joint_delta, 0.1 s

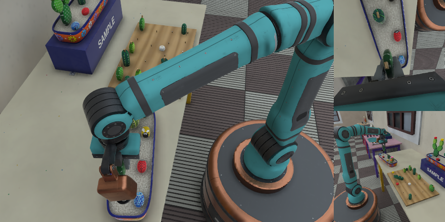R joints -34 1 103 -1 76 -64, 556 333 922, 1 -2 -100, -99 -15 -1, 20. Camera 375 655 1583, 11 -61 -78, -98 -18 0

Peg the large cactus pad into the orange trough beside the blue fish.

R475518518505462519480
